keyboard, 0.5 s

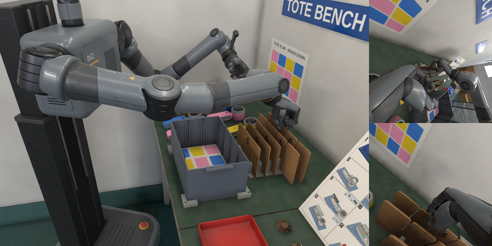R 341 501 842, 9 100 2, 97 -9 24, 0, tips 16 38 123, 24 54 124, 6 53 124, -13 40 66. L 197 376 1027, -36 3 -93, -78 -56 29, 24, tips 17 -27 124, 25 -67 125, 6 -67 125, -13 -40 66. Base. Camera 1403, 0 50 87, 100 1 0

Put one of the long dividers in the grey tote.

R> r49 w1 thumb 2 13 -7 index -1 -8 -4 middle 0 -7 -5 ring 0 0 -4 L> x1
